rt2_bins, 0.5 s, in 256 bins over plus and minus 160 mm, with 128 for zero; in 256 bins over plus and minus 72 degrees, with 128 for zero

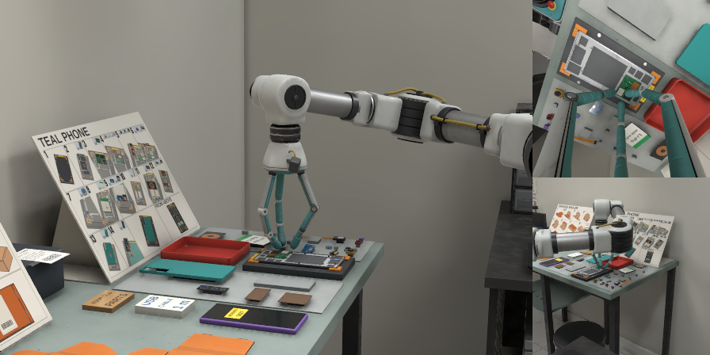R 598 -170 37, 0 0 -100, 100 -1 0, 20, tips 0 -18 200, 13 8 199, -14 7 199. Base. Camera 153 1343 476, 30 -93 -19, -95 -30 0

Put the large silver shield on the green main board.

0 147 77 130 128 128 128 223 128 130 128 128 128 128 128 128 128 128 128 128
